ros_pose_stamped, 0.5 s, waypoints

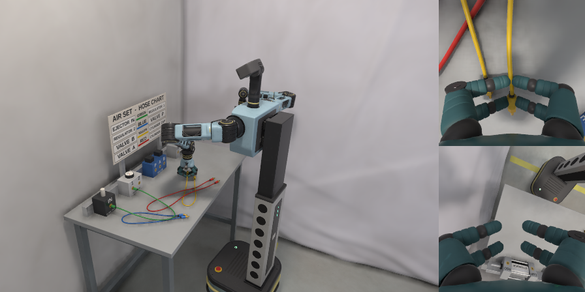R 319 -410 240, 0 0 -100, -50 87 0, 26, tips 19 -21 109, 19 22 109, -19 21 109, -19 -21 109. L 395 123 21, 0 0 -100, 85 52 0, 0, tips 19 7 107, 19 -9 107, -19 -11 107, -19 12 107. Base. Camera -570 1391 971, 46 -78 -42, -85 -52 4
right_pose: {position: {x: 0.3190, y: -0.4102, z: 0.2401}, orientation: {x: 0.257, y: -0.966, z: -0.001, w: 0.000}}
right_gripper: {position: 0.0262}
right_thumb: {thumb_x: 0.0186, thumb_y: -0.0209, thumb_z: 0.1092}
right_index: {index_x: 0.0186, index_y: 0.0215, index_z: 0.1092}
right_middle: {middle_x: -0.0186, middle_y: 0.0211, middle_z: 0.1090}
right_ring: {ring_x: -0.0186, ring_y: -0.0208, ring_z: 0.1091}
left_pose: {position: {x: 0.3946, y: 0.1225, z: 0.0209}, orientation: {x: 0.488, y: 0.873, z: 0.001, w: 0.002}}
left_gripper: {position: 0.0002}
left_thumb: {thumb_x: 0.0185, thumb_y: 0.0072, thumb_z: 0.1070}
left_index: {index_x: 0.0186, index_y: -0.0092, index_z: 0.1068}
left_middle: {middle_x: -0.0186, middle_y: -0.0111, middle_z: 0.1066}
left_ring: {ring_x: -0.0186, ring_y: 0.0116, ring_z: 0.1068}
base: {forward: 0.0000, left: 0.0000, turn_left: 0.000}

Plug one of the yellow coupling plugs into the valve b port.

right_pose: {position: {x: 0.3186, y: -0.4103, z: 0.2399}, orientation: {x: 0.257, y: -0.966, z: -0.002, w: -0.001}}
right_gripper: {position: 0.0264}
right_thumb: {thumb_x: 0.0186, thumb_y: -0.0216, thumb_z: 0.1094}
right_index: {index_x: 0.0186, index_y: 0.0215, index_z: 0.1093}
right_middle: {middle_x: -0.0186, middle_y: 0.0210, middle_z: 0.1091}
right_ring: {ring_x: -0.0186, ring_y: -0.0207, ring_z: 0.1092}
left_pose: {position: {x: 0.4133, y: 0.1071, z: 0.0926}, orientation: {x: 0.340, y: 0.940, z: -0.001, w: 0.000}}
left_gripper: {position: 0.0000}
left_thumb: {thumb_x: 0.0185, thumb_y: -0.0055, thumb_z: 0.0959}
left_index: {index_x: 0.0186, index_y: 0.0101, index_z: 0.0883}
left_middle: {middle_x: -0.0186, middle_y: 0.0076, middle_z: 0.0892}
left_ring: {ring_x: -0.0186, ring_y: -0.0074, ring_z: 0.0893}
